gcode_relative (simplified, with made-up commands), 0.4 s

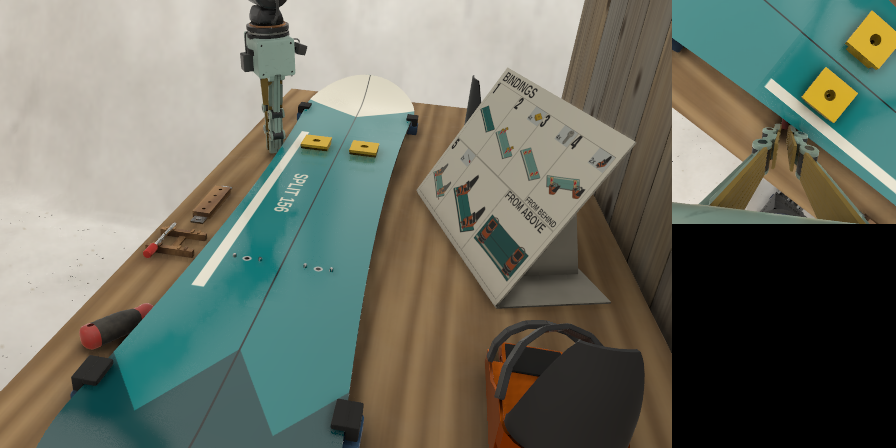R 558 -772 -4, 4 -7 -100, -87 -50 0, 12. Base. Camera -760 -1088 483, 88 11 -46, 15 -99 7

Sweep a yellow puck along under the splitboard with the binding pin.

G91 G1 X18.9 Y0.7 Z0.2 A-0.1 B-0.3 C8.2 S0.0
